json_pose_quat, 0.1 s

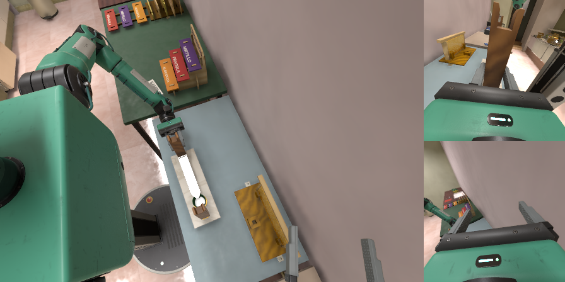R 508 -233 592, 47 88 -7, 88 -48 1, 110. L 272 221 180, 6 -99 -8, -100 -6 0, 40. Camera 339 -164 984, 9 41 -91, 95 -32 -5
{"right": {"position": [0.508, -0.233, 0.592], "rotation": [0.346, -0.627, -0.378, -0.587], "gripper": 0.110}, "left": {"position": [0.272, 0.221, 0.180], "rotation": [0.465, 0.535, -0.506, 0.492], "gripper": 0.040}}

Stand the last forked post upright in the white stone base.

{"right": {"position": [0.507, -0.233, 0.591]}, "left": {"position": [0.272, 0.223, 0.182], "rotation": [0.461, 0.538, -0.509, 0.489], "gripper": 0.062}}
